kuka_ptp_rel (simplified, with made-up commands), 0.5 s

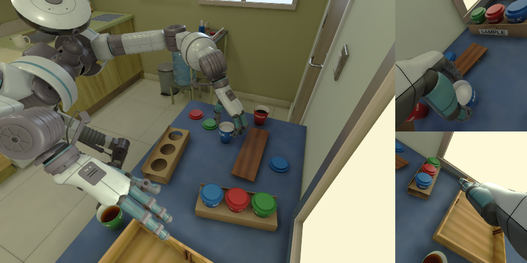R joints 55 139 -37 121 101 -29 43, 528 -623 169, 1 -1 -100, 90 -43 1, 35, tips 73 128 92, 37 177 120, 7 189 126. L joints 130 10 -87 81 77 -66 31, 812 -226 78, -5 5 -100, -74 67 7, 70, tips 21 -13 153, 30 -104 155, 6 -103 155. Torso joints 283. Camera 725 -859 631, -4 74 -67, 100 3 -3

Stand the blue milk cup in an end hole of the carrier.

R: PTP_REL {A1 -0.04, A2 0.02, A3 0.04, A4 0.01, A5 -0.02, A6 0.00, A7 0.05}
R: GRIP(34.8)
L: GRIP(60.0)
L: SET_thumb({thumb_x 0.3, thumb_y -6.4, thumb_z 0.1})
L: SET_index({index_x -0.3, index_y 5.5, index_z 0.0})
L: SET_middle({middle_x 0.1, middle_y 6.1, middle_z 0.1})
